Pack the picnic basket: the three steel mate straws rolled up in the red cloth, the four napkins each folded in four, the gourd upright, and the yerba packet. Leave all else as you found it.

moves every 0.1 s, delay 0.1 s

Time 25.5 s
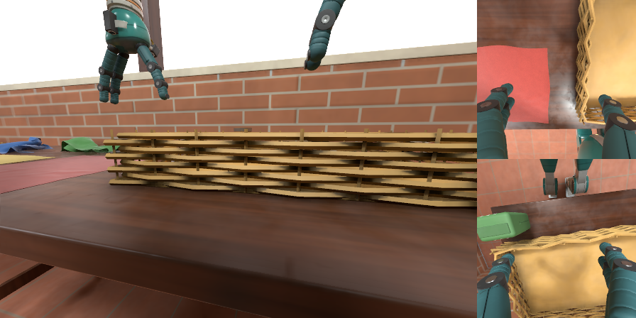C509 R537479290500600500404500528127t500425646i512574647m488574647e608432269 L444479343500600499596500472126t500575645i512426647m488426647e388437297 E516510

hold
R500498500 L500498500
R500494500e499503505 L500493500e500500502
R500488499e499502507 L500487499e499496503
R500482500e498495505 L500482500e500490502
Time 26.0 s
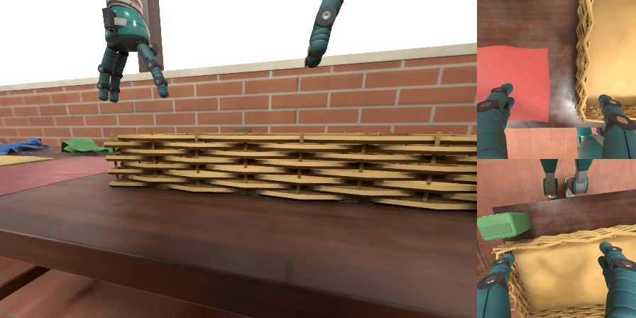C509 R537478290500600500404500528127t500425646i512574647m488574647e608434270 L444478343500600500596500472126t500575645i512426647m488426647e388438297 E516510

R500477500501500500500e497491504 L500477500501500500500e501487502
R500473499e496488503 L500473500e501486502
R500475500e497485501 L500475500e501484501
R500480500e498484500 L500479500e501483500
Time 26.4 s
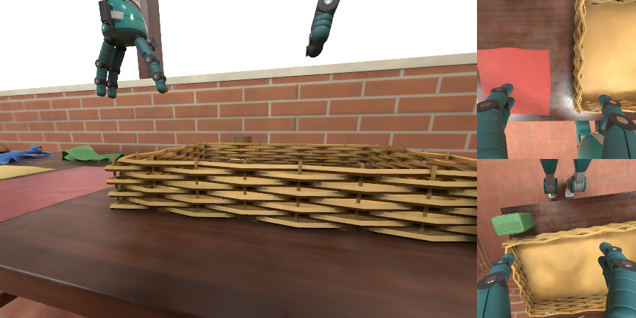C509 R537476289500600501404500528127t500425646i512574647m488574647e607439271 L444476342500600501596500472126t500575645i512426647m488426647e388441297 E516510

R500480500e498483499 L500479500e501482499
R500480500e498483499 L500480499e500483499
R500478499e497482498 L500478499e500482499
R499477499501500499500e497479497 L500476500501500500500e501479498
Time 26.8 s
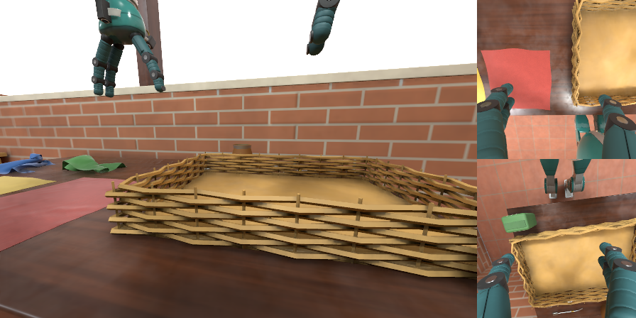C509 R537476288500600501404500528127t500425646i512574647m488574647e606441269 L443476340500600500596500472126t500575645i512426647m488426647e388443296 E516510

R500480500e498481496 L500480500e500480498
R500480500e499481495 L500480500e500480497
R500478499e498479493 L500477500e501478497
R500478499e498479492 L500477499e501478496
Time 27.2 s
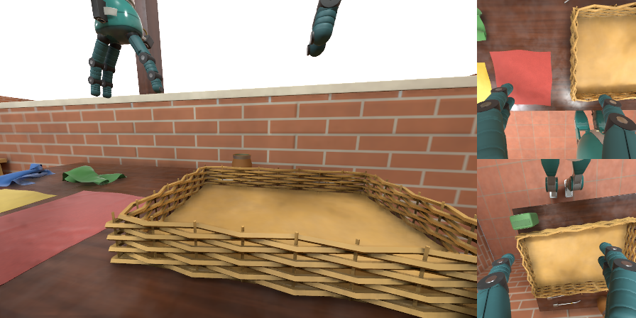C509 R536477286501600502404501528127t500425646i512574647m488574647e604443266 L443477339500600501596500472126t500575645i512426647m488426647e388445294 E516510

R500477500e497479491 L500477499e502478496
R500479500e497479490 L500479500e502478495
R500482500e497482490 L500483501e503482496
R500486501e496487490 L501486501e504486497
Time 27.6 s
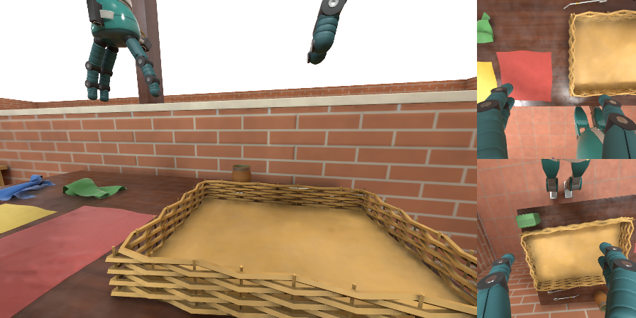C509 R536480285501600502404501528127t500425646i512574647m488574647e602446261 L442480337500600501596500472126t500575645i512426647m488426647e389447291 E516510

R500489502e496488487 L501490501e504486495
R500495502499500501500e497494490 L500497502499500500500e504492497
R501503502498500501500e498504498 L500504502498500500500e504502502
Re500507503 L501506502
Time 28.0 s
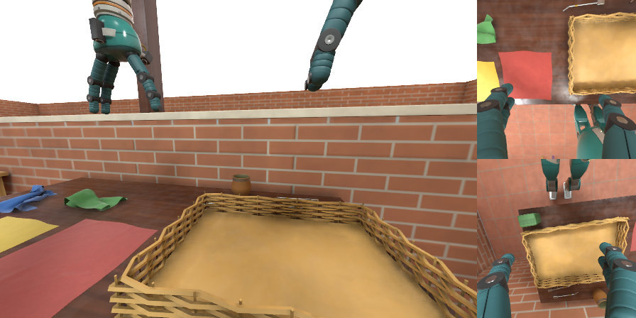C509 R536487285500600500404500528127t500425646i512574647m488574647e600451256 L442487337500600500596500472126t500575645i512426647m488426647e391452289 E516510

hold
hold
hold
E502503
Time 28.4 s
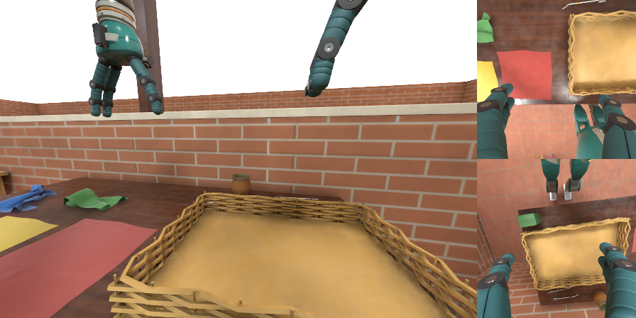C509 R536487285500600500404500528127t500425646i512574647m488574647e600453256 L443487338500600499596500472126t500575645i512426647m488426647e391453290 E516510

E516521
E537549
E557576
E565586
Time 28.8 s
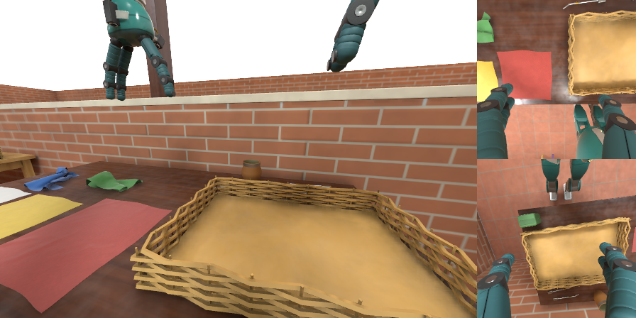C516 R541484282500600500407500536127t500425646i512574647m488574647e602450247 L453485342500600499593500464126t500575645i512426647m488426647e397450299 E521517

E556574
E535546
hold
hold
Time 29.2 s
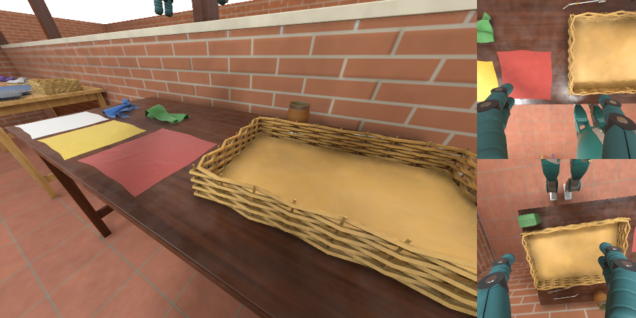C533 R551478273500600500417500556127t500425646i512574647m488574647e604444226 L479479351500600499583500444126t500575645i512426647m488426647e415444321 E534533

hold
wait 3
B500500501
B503502508
B506506520
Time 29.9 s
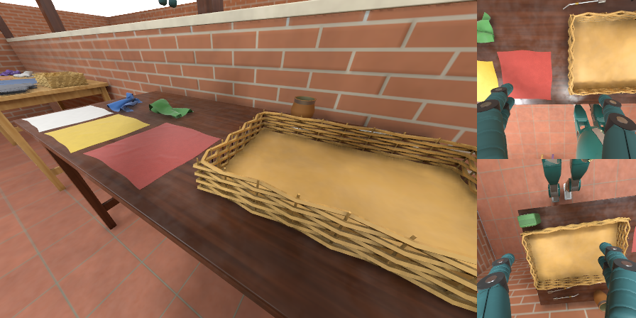C534 R552478272500600500418500557127t500425646i512574647m488574647e604443225 L480478352500600499582500443126t500575645i512426647m488426647e416444323 E534534

B510509533
B513512543
L499500501 B516516553
B519518562
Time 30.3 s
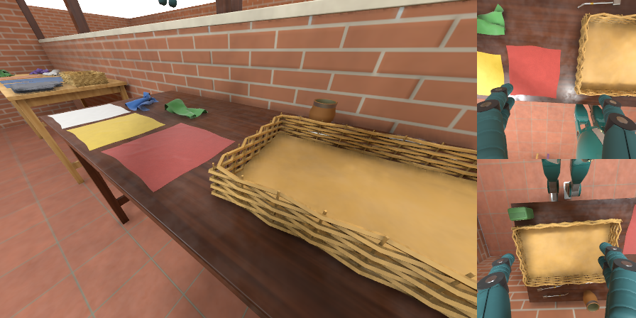C534 R552478272500600500418500557127t500425646i512574647m488574647e604443225 L480478352500600500582500443126t500575645i512426647m488426647e416444323 E534534

B520520568
B521521573
B522522575
B522522576
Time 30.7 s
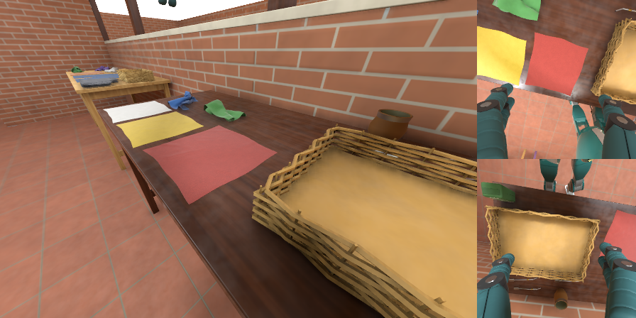C534 R552478272500600500418500557127t500425646i512574647m488574647e604443225 L480478352500600500582500443126t500575645i512426647m488426647e416444322 E534534

B521522573
B520521570
B519518563
B517516556
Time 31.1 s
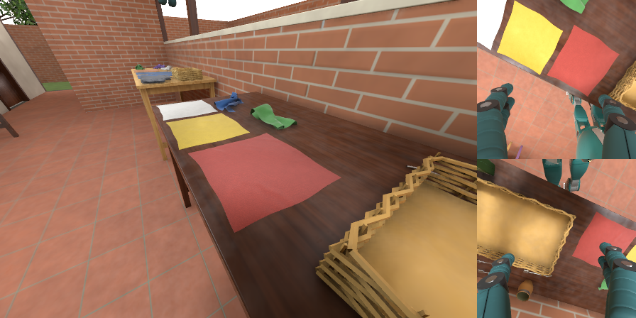C534 R552478272500600500418500557127t500425646i512574647m488574647e604443224 L480478352500600499582500443126t500575645i512426647m488426647e416444322 E534534

B514513547
B511510537
B507507524
B503504512
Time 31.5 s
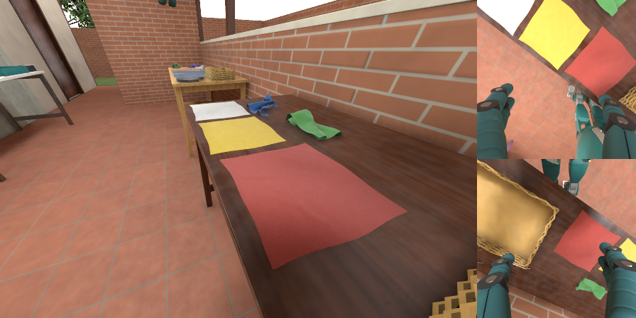C534 R552478272500600500418500557127t500425646i512574647m488574647e604443224 L480478352500600499582500443126t500575645i512426647m488426647e416444322 E534534

hold
hold
hold
hold
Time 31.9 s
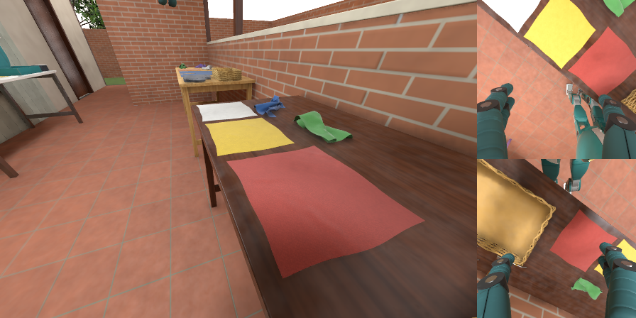C534 R552478272500600500418500557127t500425646i512574647m488574647e604443225 L480478352500600499582500443126t500575645i512426647m488426647e416444323 E534534

hold
hold
hold
R500501500 L500502500
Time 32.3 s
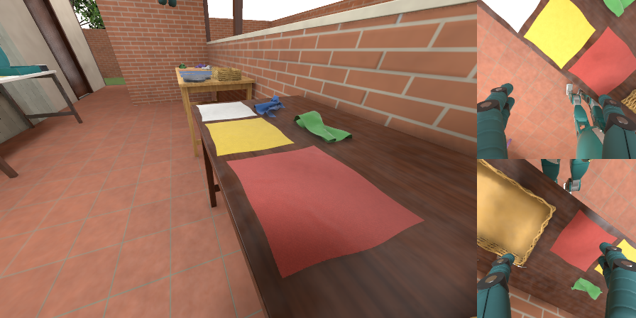C534 R552478272500600500418500557127t500425646i512574647m488574647e604443225 L480478352500600499582500443126t500575645i512426647m488426647e416444323 E534534

R501508501499500501500e503513506 L501509501499500501500e502511505
R501518502498500501500e507527514 L501519502498500501500e504524511
R502526503498500501500e509537520 L502527503498500501500e503535514
R501525502e509537519 L501526502e500536512
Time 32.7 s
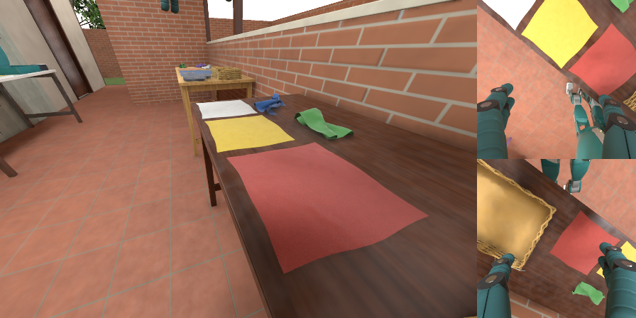C534 R552480273499600498418500557127t500425646i512574647m488574647e606445228 L481480352498600497582500443126t500575645i512426647m488426647e417444325 E534534

R499524499e507535516 L499524499e499534510
R498520498e505529514 L498519498e499530508
R499517499e503526512 L499516499e500526506
R500516499e503523510 L500515499e500522505
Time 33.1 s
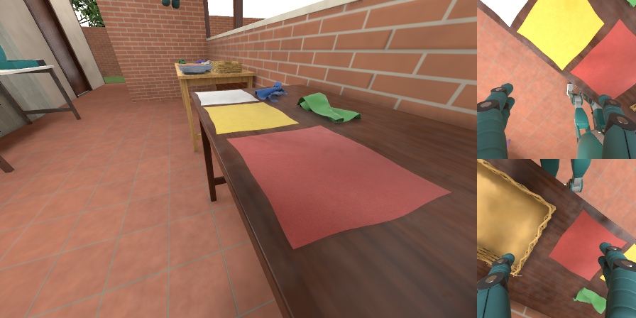C534 R553477274499600498418500557127t500425646i512574647m488574647e610447236 L481478353499600497582500443126t500575645i512426647m488426647e417447331 E534534

R500515499e502521509 L500515500501500500500e499519503
R499516499501500499500e502520508 L499516499e499519503
R499514500e502516506 L499513499e498516502
R500514499e502515505 L499513499500500499500e498516501
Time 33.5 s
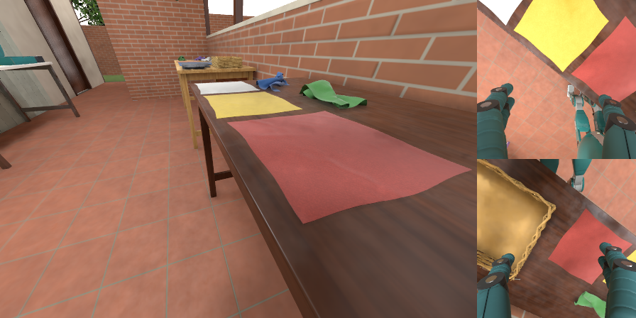C534 R554474275500600499418500557127t500425646i512574647m488574647e612447241 L482475354499600499582500443126t500575645i512426647m488426647e418446334 E534534

R500511499e501514505 L500510499501500499500e500517502
R499505499501500499500e500508504 Le501512502
hold
L500499500
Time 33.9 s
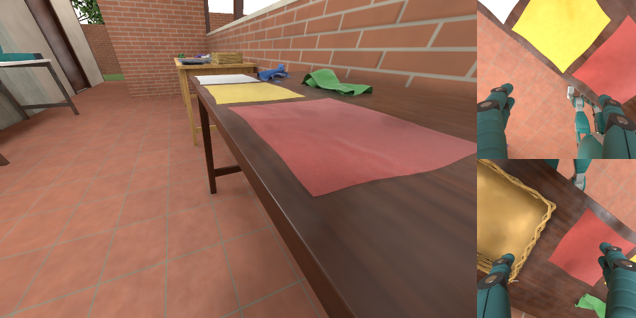C534 R554470275501600500418500557127t500425646i512574647m488574647e612445244 L482470355500600500582500443126t500575645i512426647m488426647e418445335 E534534

hold
L500502500
hold
hold
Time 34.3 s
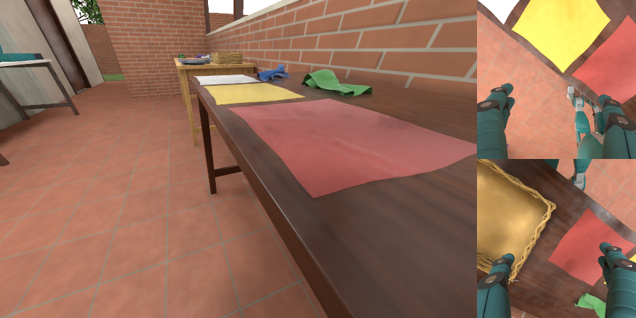C534 R554470275501600500418500557127t500425646i512574647m488574647e612446244 L482471355500600499582500443126t500575645i512426647m488426647e418445335 E534534

hold
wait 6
R509500500500497500500t500501500i500499500m500499500e506497491
R520500500500494500500t500504501i500497501m500497501e514492479
R530500499500491500500t500513504i500490503m500490503e516491471
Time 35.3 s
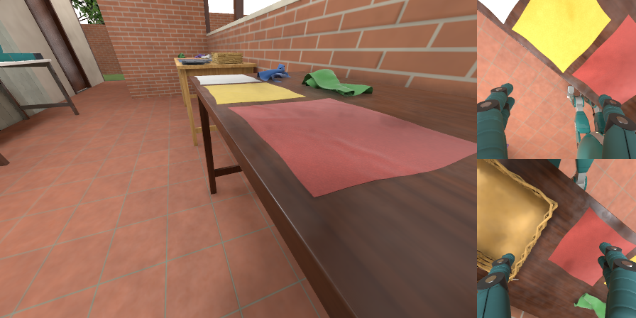C534 R557470276501600500416500554127t500426646i512573647m488573647e614445242 L482470355500600499582500443126t500575645i512426647m488426647e419445335 E534534

R537500499500489500500t500506500i500494500m500494500e517490465
R541502499500488500500t500508499i500493499m500493499e517491461
R541503499500487500500t500501500i500499500m500499500e513492464
R541502499500486500500t500497499i500501499m500501499e510490465
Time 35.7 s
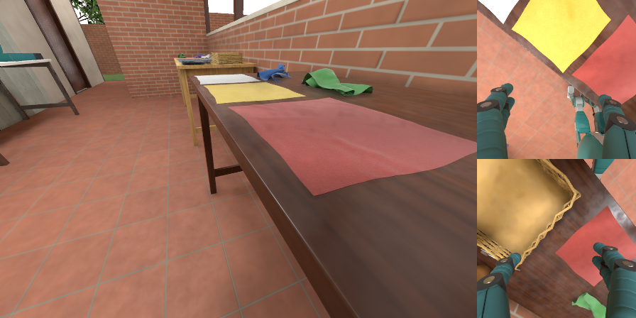C534 R573470275500600500408500539111t500436647i512564648m488564648e621440228 L482470355500600499582500443126t500575645i512426647m488426647e419445335 E534534

R541503499500486500500t500504499i500493499m500493499e507490468
R541504499500486500500t500509498i500491499m500491499e505491471
R541505500500485500500t500510499i500490499m500490499e504496476
R541505500500485499500t500508499i500489499m500489499
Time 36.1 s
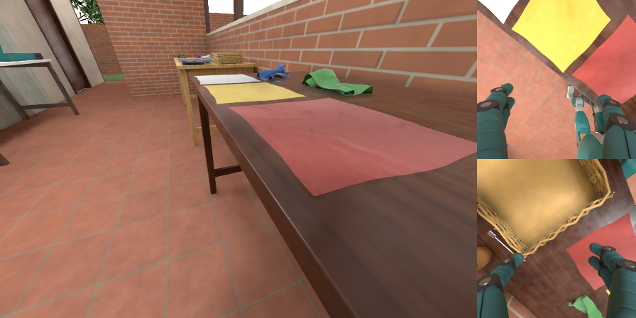C534 R591472275499600500402499519099t500442646i512557647m488557647e624437213 L482470355500600499582500443126t500575645i512426647m488426647e419445335 E534534

R541506500500485499500t500506500i500489500m500489500
R540506500500485500500t500505500i500488495m500488495
R539507500500485500500t500506500i500487490m500487490
R539508500500484499500t500507499i500486485m500486485
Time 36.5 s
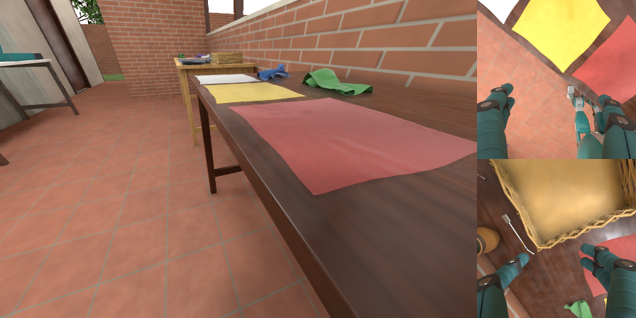C534 R609474275499600499400499496076t500449646i512542644m488542644e626439206 L482470355500600499582500443126t500575645i512426647m488426647e419445335 E534534

R539509500500484499500t500508495i500489489m500489489
R538510500500486500500t500509492i500491494m500491494
R537512501500488500500t500510488
R535518501501489499500t500512488i500494499m500494499
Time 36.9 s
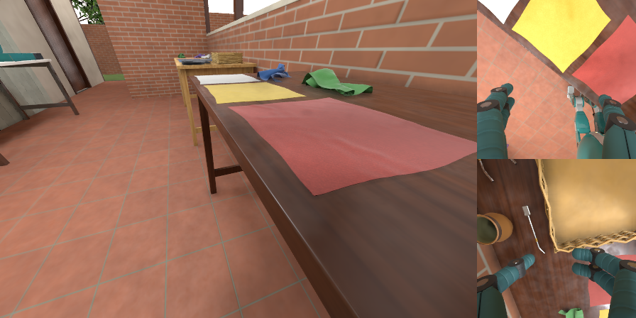C534 R627479275499600499403499474051t500460639i512528631m488528631e627442204 L482470355500600499582500443126t500575645i512426647m488426647e419445335 E534534

R533524501501491499500t500510492i500495500m500495500e501505496
R531527501500492499500t500507497i500495500m500495500e501507499 Le498498499
R528527501500493499500t500505499i500495500m500495500e502510502
R521523501500494499500t500505500i500495500m500495500
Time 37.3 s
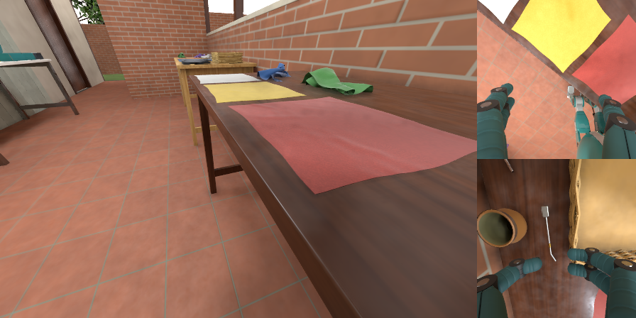C534 R641489275500600500408499461033t500472629i512522631m488522631e628445203 L482470355500600500582500443126t500575645i512426647m488426647e419445335 E534534

R514519501500496500500t500507500i500496500m500496500
R507509501t500505500
R503503500500499499500t500504500
Rt500503500
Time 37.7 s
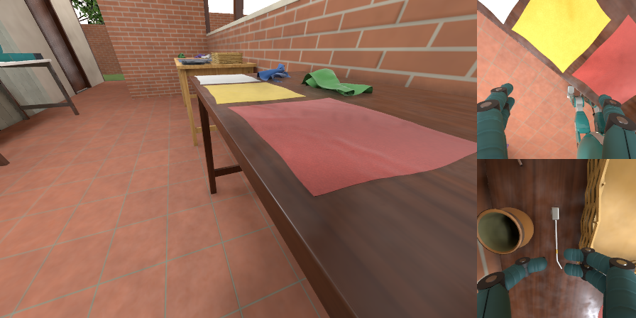C534 R646496275499600499410499456022t500479629i512518631m488518631e628449204 L482470355500600499582500443126t500575645i512426647m488426647e418445335 E534534

Rt500501499i500497499m500497499
Rt500502500i500499500m500499500
Rt500502499i500498499m500498499
Rt500501500i500501500m500501500
hold
Ri500501501m500501501
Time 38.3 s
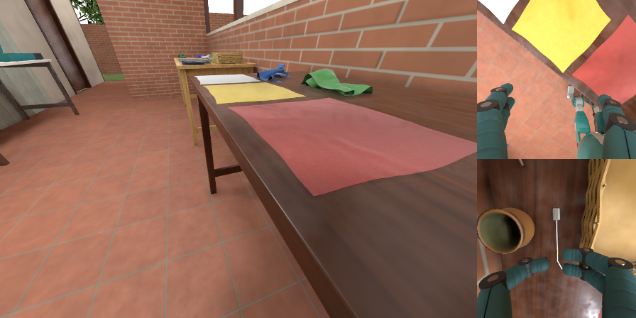C534 R646496275500600499410500456018t500482629i512516630m488516630e628449204 L482470355500600499582500443126t500575645i512426647m488426647e418445335 E534534

hold
R499500501
R498503504500501501500
R497508508500501502500
R495514513499501503500
R494519515498501504500
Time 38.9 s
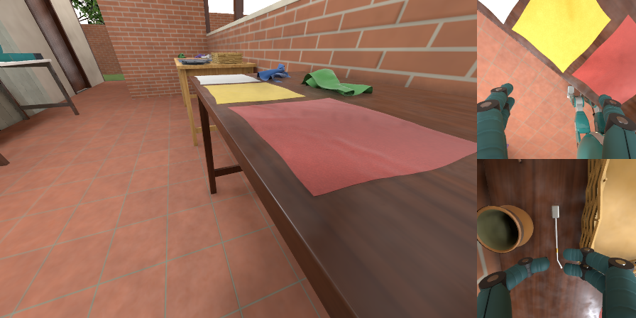C534 R646497277499600499410499457018t500482629i512517631m488517631e628449206 L482470355500600499582500443126t500575645i512426647m488426647e418445335 E534534

R496523511499501504500
R498525505499501503500
R500526501
R500526500
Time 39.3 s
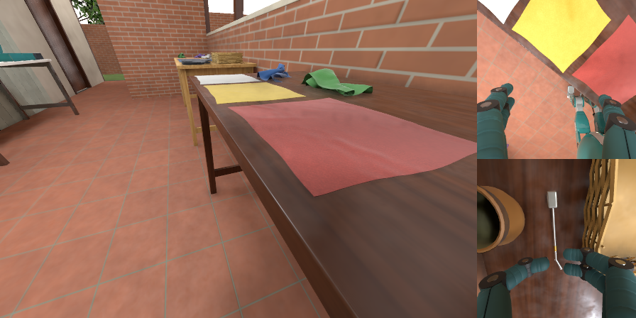C534 R644507282493600497409492459018t500482629i512517631m488517631e628454211 L482470355500600499582500443126t500575645i512426647m488426647e418445335 E534534

R499526500
R499526500
R500521500e500505499
R501514500
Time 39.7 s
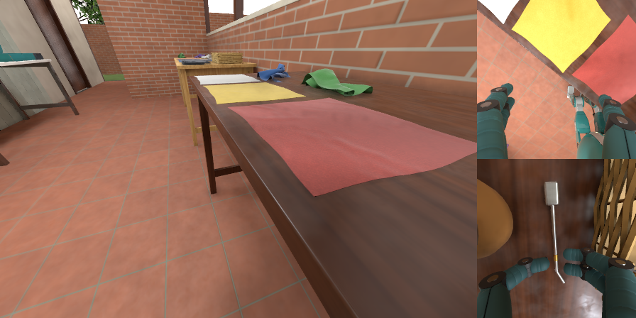C534 R643519282493600497409492459018t500482629i512517631m488517631e628459211 L482470355500600499582500443126t500575645i512426647m488426647e418445335 E534534

R501507500
hold
hold
hold
R500502500
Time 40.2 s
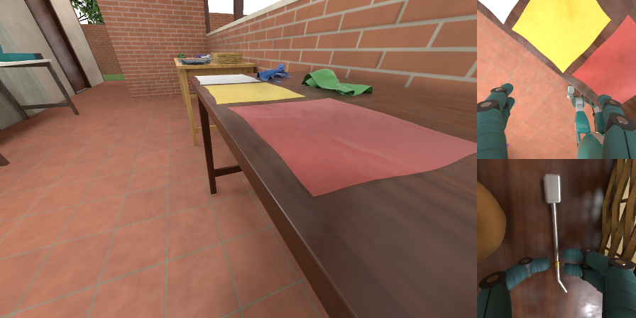C534 R644523282493600497409492459018t500482629i512517631m488517631e628460211 L482470355500600499582500443126t500575645i512426647m488426647e418445335 E534534

R500503500
R500503500
R500503500
R500503500
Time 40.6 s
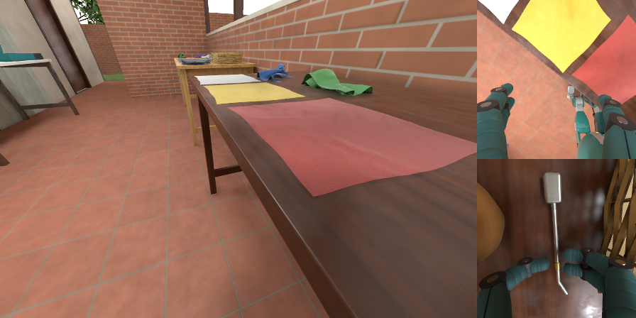C534 R644524282493600497409492459018t500482629i512517631m488517631e628461211 L482470355500600499582500443126t500575645i512426647m488426647e418445335 E534534

R500503500
R500503500
R500503500
R500503500
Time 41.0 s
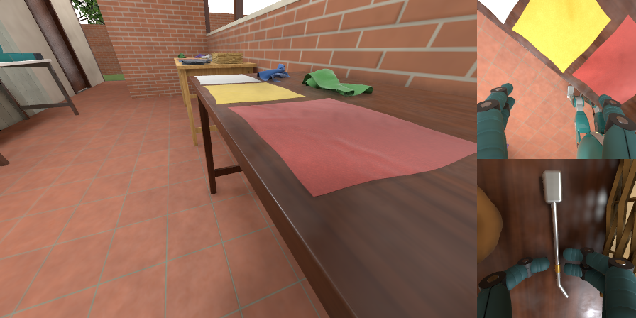C534 R644525282493600497409492459018t500482629i512517631m488517631e628461211 L482470355500600499582500443126t500575645i512426647m488426647e418445335 E534534

R500504500
R500504500
R500503500
R500503500
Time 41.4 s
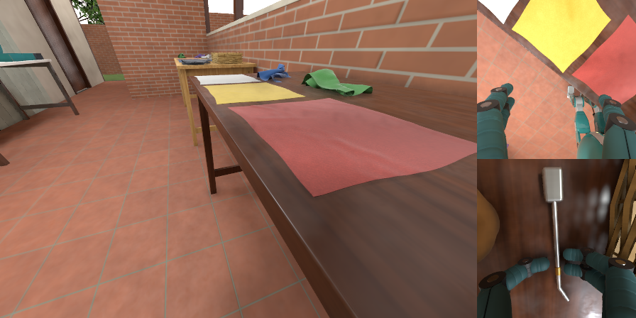C534 R644527282493600497409492459018t500482629i512517631m488517631e628462211 L482470355500600499582500443126t500575645i512426647m488426647e418445335 E534534

R500503500
R500503500
R499504500t500500501
R500500500
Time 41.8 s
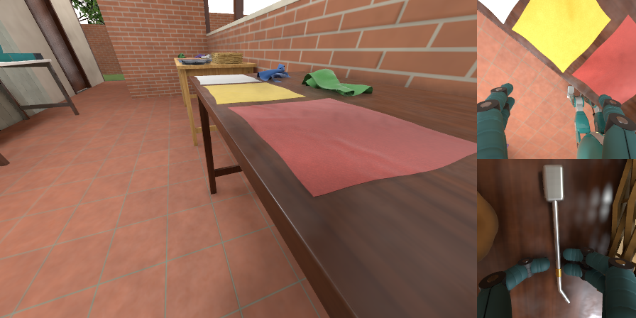C534 R644528282493600497409493459018t500483628i512517631m488517631e628462212 L482470355500600499582500443126t500575645i512426647m488426647e418445335 E534534

hold
Rt500500502
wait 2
Rt500499501
Rt500504500i500495500m500495500
R499501499
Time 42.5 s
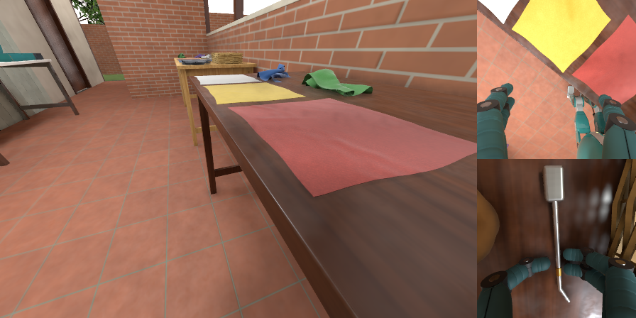C534 R644527282493600497409493459017t500483630i512517631m488517631e628462212 L482470355500600499582500443126t500575645i512426647m488426647e418445335 E534534

Rt500504500i500495500m500495500
Rt500503500i500495500m500495500
Rt500503500i500495500m500495500
Rt500503500i500495500m500495500
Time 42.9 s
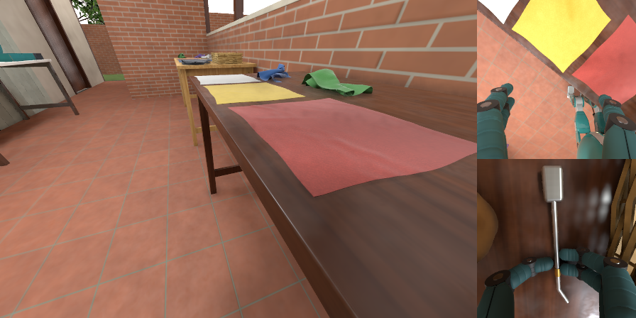C534 R644527282493600497409492459007t500487629i512511631m488511631e628462211 L482470355500600499582500443126t500575645i512426647m488426647e418445335 E534534

Rt500504500m500494499
Rt500500499i500499499m500499499
Rt500502498i500498498m500498498
hold
R500501501t500503498i500496498m500497498
Rt500503499m500497499
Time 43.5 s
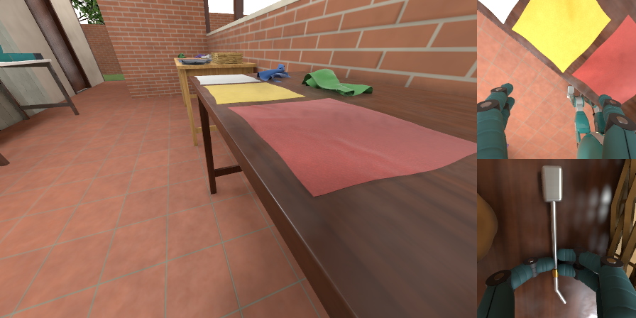C534 R644527282493600497409492459002t500489629i512508631m488508631e628462211 L482470355500600499582500443126t500575645i512426647m488426647e418445335 E534534

R500501500
Ri500497499
hold
hold
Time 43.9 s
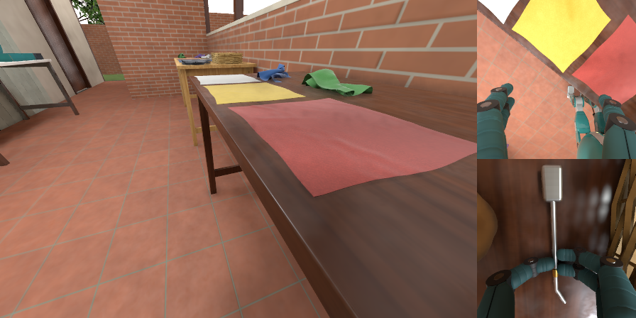C534 R644527282493600497409492459002t500489629i512508631m488507631e628462211 L482470355500600499582500443126t500575645i512426647m488426647e418445335 E534534

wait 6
R500497500
R500494500
R500492500
R500491500
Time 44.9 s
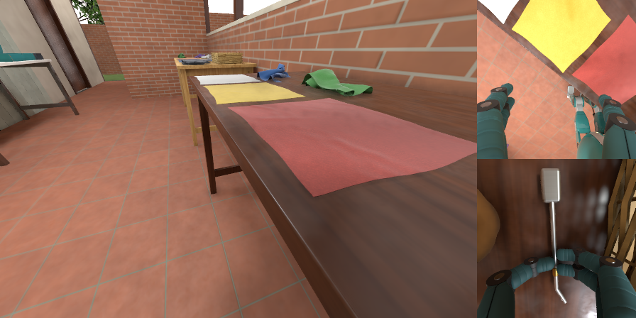C534 R643526282493600497409492459002t500489630i512507631m488507631e628462211 L482470355500600499582500443126t500575645i512426647m488426647e418445335 E534534

R500490500
R500490500
R500490500
R500491500
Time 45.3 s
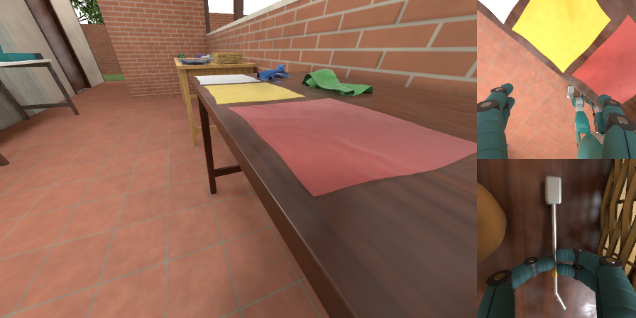C534 R643522282493600497409492459002t500489630i512507631m488507631e628460211 L482470355500600499582500443126t500575645i512426647m488426647e418445335 E534534

hold
R501499500
Rt500504497
R500500500
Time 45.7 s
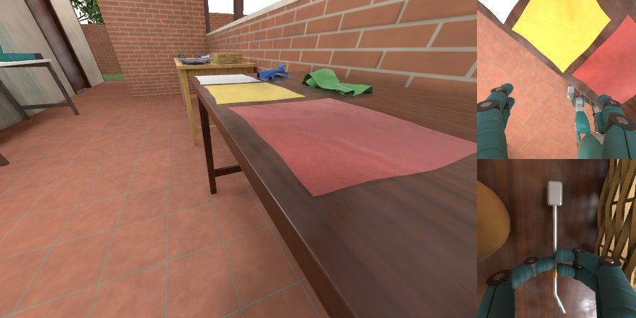C534 R644520282493600497409492459000t500489630i512506630m488507631e628460211 L482470355500600499582500443126t500575645i512426647m488426647e418445335 E534534

R499499501
R499496506
R499493513500501499500
R497489521
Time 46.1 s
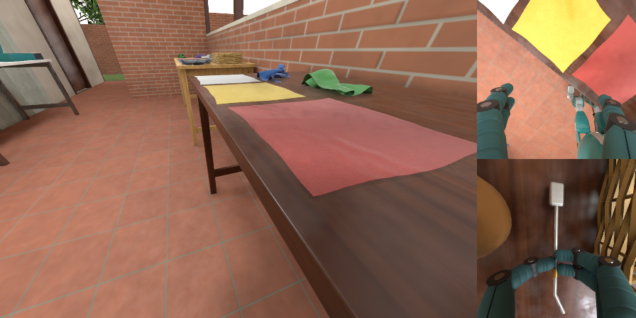C534 R643519283493600497409492459000t500489629i512505630m488508631e628459212 L482470355500600499582500443126t500575645i512426647m488426647e418445335 E534534

R495487526501501499500
R493486529501502499500
R493487529500502499500
R492490530500501498500
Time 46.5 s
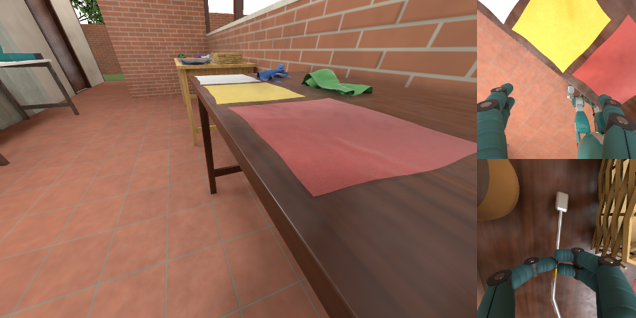C534 R641513295494600498408494461000t500490629i512505630m488508631e625458222 L482470355500600499582500443126t500575645i512426647m488426647e418445335 E534534

R490493531501501498500
R488495531501502499500
R486496529501502499500
R483496528501502498500
